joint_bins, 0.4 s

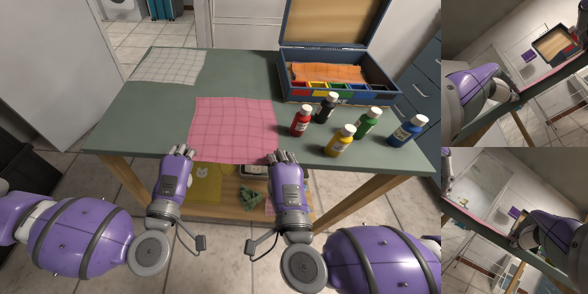R joints 79 46 -107 130 -58 -93 102, 452 -96 0, 82 4 -57, 57 3 82, 1, tips 15 47 124, 21 61 125, 4 64 126, -13 60 121. L joints 83 47 -112 131 -57 -95 105, 451 105 0, 82 -4 -57, -57 3 -82, 1, tips 15 -45 125, 21 -61 126, 4 -62 125, -13 -60 121. Torso joints 320. Base. Head 5 52. Camera 189 7 394, 61 5 -79, 9 -100 0

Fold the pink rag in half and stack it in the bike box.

129 129 129 132 129 127 125 0 128 128 128 128 129 129 128 128 128 128 128 128 129 129 129 133 129 127 124 0 128 128 128 128 128 128 128 128 128 128 128 128 128 128 128 128 128 128
